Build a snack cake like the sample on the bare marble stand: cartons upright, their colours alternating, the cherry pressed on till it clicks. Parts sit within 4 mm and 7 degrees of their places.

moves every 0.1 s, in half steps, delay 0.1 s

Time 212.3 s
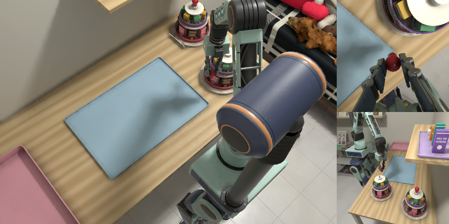C561 R556790471502599487599500516029e558661415

R537414552500502500500
R535422551500504500500
R535436551
R537464556500502500500
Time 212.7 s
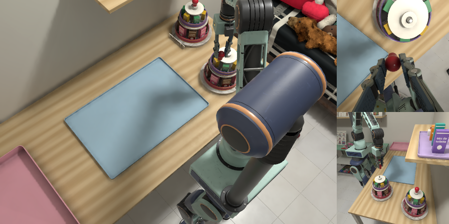C561 R564772482502599487599500514029e561660414

R538492557500504500500
R538522554
R532542544501502498500
R519548527
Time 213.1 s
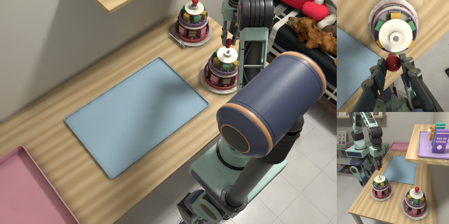C561 R572771493501599486599500512029e564667424

R509540512
R502520504
R500506500
hold
